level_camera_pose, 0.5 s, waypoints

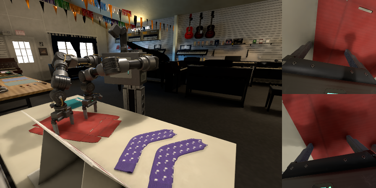R -479 438 716, 0 100 0, 24 0 97, 110. L -383 435 898, -1 100 -2, -25 -2 -97, 109. Base. Camera 1254, -1 30 95, 100 2 0
R380609429500600500524500597110 L404609474499600498475498403109 B500500500

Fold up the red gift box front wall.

R380612429
